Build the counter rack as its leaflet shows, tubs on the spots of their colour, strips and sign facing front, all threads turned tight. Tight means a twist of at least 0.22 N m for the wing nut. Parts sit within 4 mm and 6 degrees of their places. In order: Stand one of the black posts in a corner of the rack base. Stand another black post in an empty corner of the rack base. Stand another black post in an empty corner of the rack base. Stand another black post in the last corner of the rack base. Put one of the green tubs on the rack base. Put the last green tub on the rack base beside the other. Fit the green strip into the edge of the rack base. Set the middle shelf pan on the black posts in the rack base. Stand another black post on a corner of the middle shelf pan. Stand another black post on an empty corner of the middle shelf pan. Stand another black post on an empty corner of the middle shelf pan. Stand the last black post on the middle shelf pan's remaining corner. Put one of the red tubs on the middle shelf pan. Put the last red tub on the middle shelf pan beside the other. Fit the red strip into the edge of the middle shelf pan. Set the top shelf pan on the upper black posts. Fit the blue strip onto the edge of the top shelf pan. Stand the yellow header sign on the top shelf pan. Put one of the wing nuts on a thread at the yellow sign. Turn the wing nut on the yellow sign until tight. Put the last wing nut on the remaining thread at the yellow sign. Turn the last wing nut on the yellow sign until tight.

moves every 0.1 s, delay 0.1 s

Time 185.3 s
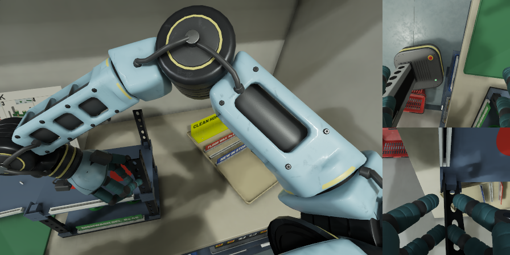C544 R467595301560578516479497598014t519485631i519515631m481507628r481493628e505524307 L379594235508600503462500593112t519567631i519434631m481434631r481566631e394554160 E468544

R501507500
hold
hold
hold
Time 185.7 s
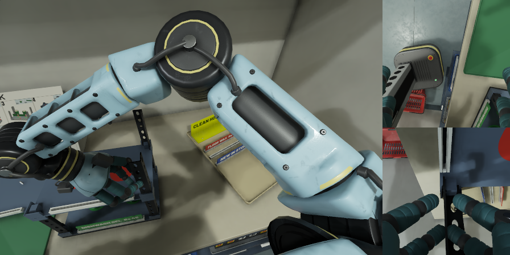C544 R467597301560578516479497598014t519485631i519515631m481507628r481493628e504525307 L379594235508600503462500593112t519567631i519434631m481434631r481566631e394554160 E468544

hold
Rm500491496r500509496
Rm500496498r500504498
Rt500499500i500501500m500501500r500499500
Rt500497500i500503500m500503500r500497500
Rt500496500i500504500m500504500r500496500
hold
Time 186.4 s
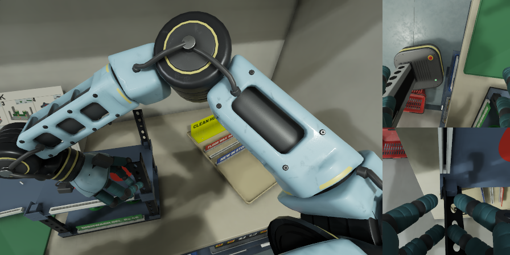C544 R467597302560578516479497598017t519483631i519516631m481509629r481491628e504525307 L379594235508600503462500593112t519567631i519434631m481434631r481566631e394554160 E468544

hold
Rm500505501r500496501
Rm500506502r500494502
Rm500506502r500494502
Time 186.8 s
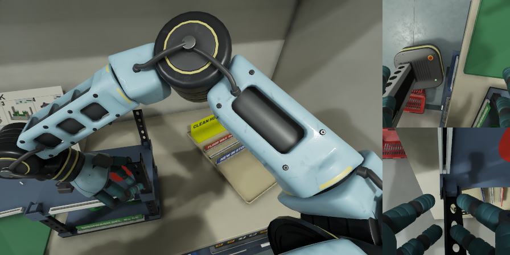C544 R467597302560578516479497598022t519481631i519519631m481513629r481487629e504525307 L379594235508600503462500593112t519567631i519434631m481434631r481566631e394554160 E468544

Rm500505502
R498494499r500497501
R494487498
R487473497
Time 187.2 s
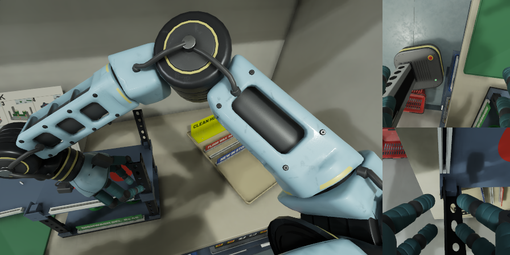C544 R467597301560578516479497598022t519481631i519519631m481518631r481482630e504525307 L379594235508600503462500593112t519567631i519434631m481434631r481566631e394554160 E468544

R481459495
R479442495e491486479
R480430496500500502500e494477473
R491429507498500509500e512466484
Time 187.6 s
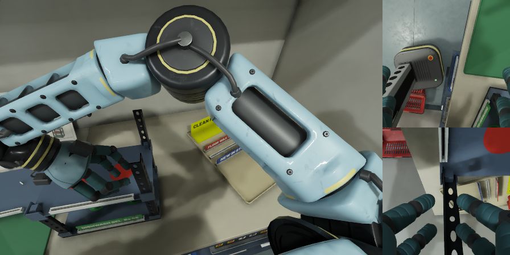C544 R461584300560578516479497598022t519481631i519519631m481519631r481481631e502523303 L379594235508600503462500593112t519567631i519434631m481434631r481566631e394554160 E468544

R505435520497501517500
R522455536494501526500
R535477547493502533500
R544494554492502538500e603485549
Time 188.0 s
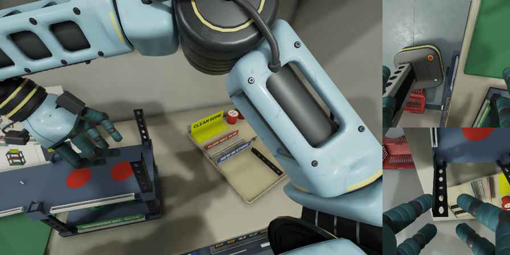C544 R462566307545588512480496598022t519481631i519519631m481519631r481481631e511512303 L379594235508600503462500593112t519567631i519434631m481434631r481566631e395554161 E468544

R549504556492503540500e614501545
R553510556493505540500e621517537
R558515555493506540500e625535527
R563518554494508539500e625551514
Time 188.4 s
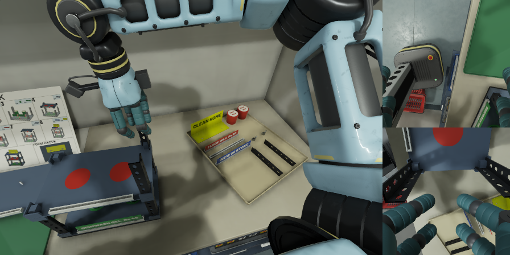C544 R476568326501600503486497599022t519481631i519519631m481519631r481481631e553512319 L379594234508600503462500593112t519567631i519434631m481434631r481566631e394554160 E468544

R567521554495509539500e621566499
R570525552496511536500e611577484
R572528550498512534500e598582469
R573530546499514531500
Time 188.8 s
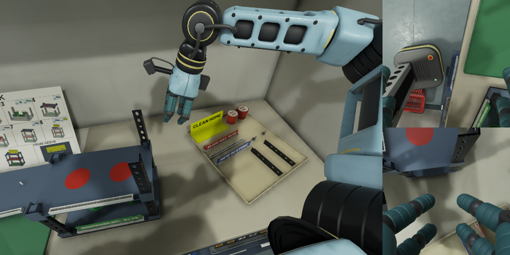C544 R493574340466594500495499600022t519481631i519519631m481519631r481481631e581527319 L379594234508600503462500593112t519567631i519434631m481434631r481566631e394554160 E468544

R573532542501515528500
R574534538502517525500
R575536535502519521500
R576538532503520518500e527563439
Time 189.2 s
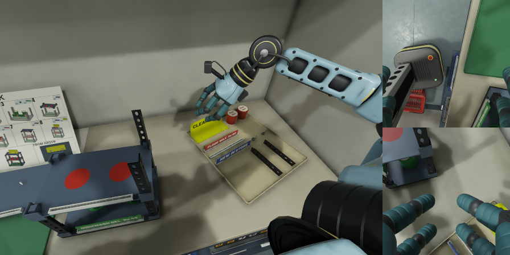C544 R514583353439579507511499599022t519481631i519519631m481519631r481481631e604552305 L379594235508600503462500593112t519567631i519434631m481434631r481566631e394554160 E468544

R577539529503521515500e518555440
R577541524503522512500e511548443
R577542521503523509500e506540446
R577543517502524506500e502532450
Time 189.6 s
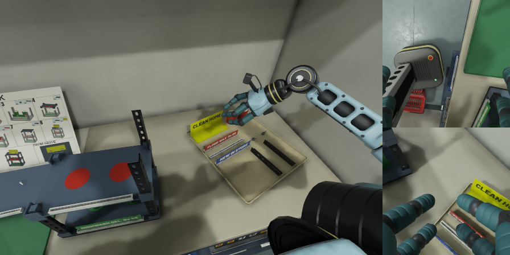C544 R539596364430566526534500594022t519481631i519519631m481519631r481481631e612574282 L379594235508600503462500593112t519567631i519434631m481434631r481566631e393554160 E468544

R578543515502525504500e499526455
R578545511501526502500e498520459
R577545509500526500500e497516464
R576546505498527497500e499507469
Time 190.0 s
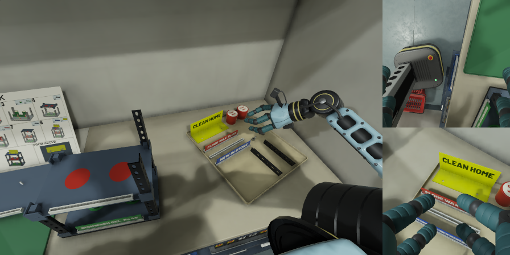C544 R562610369436563545557500582022t519481631i519519631m481519631r481481631e611581269 L379594235508600503462500593112t519567631i519434631m481434631r481566631e393554160 E468544

R575546502496527495500e503495474
R570543500495526495500
R564539500495523495500e506487487
R551530500496519496500e506485493
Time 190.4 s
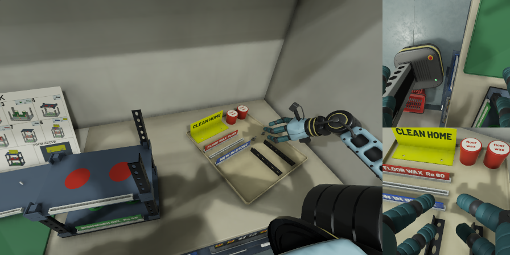C544 R584623370452567557577500564022t519481631i519519631m481519631r481481631e612580262 L379594235508600503462500593112t519567631i519434631m481434631r481566631e393554161 E468544

R538522500496514496500e506486498
R524513500e504489500
R513507500498505498500
hold
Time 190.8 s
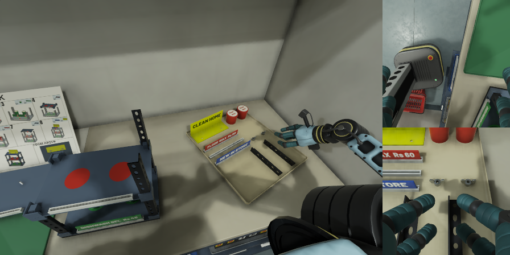C544 R593629370461570560584500555022t519481631i519519631m481519631r481481631e613577261 L379594235508600503462500593112t519567631i519434631m481434631r481566631e393554161 E468544

hold
hold
hold
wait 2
R499499499
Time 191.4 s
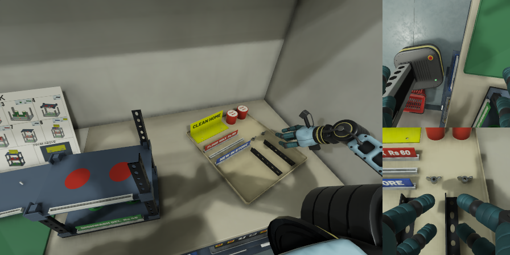C544 R594629370462571560584500554022t519481631i519519631m481519631r481481631e613577261 L379594235508600503462500593112t519567631i519434631m481434631r481566631e393554160 E468544

R498499499
hold
hold
hold
hold
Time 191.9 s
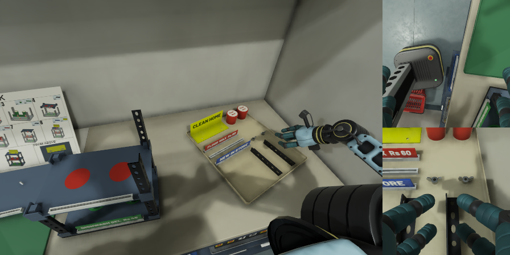C544 R593629370462571560584500554022t519481631i519519631m481519631r481481631e613576261 L379594235508600503462500593112t519567631i519434631m481434631r481566631e393554160 E468544

R500503499t500502499i500497499m500497499r500502499
R500506499t500508497i500488496m500487496r500511496
R500513499t500503499i500496499m500495499r500504499
R500519499t500508497i500487495m500487495r500513496
R500528499t500500501i500499500m500499500r500500501
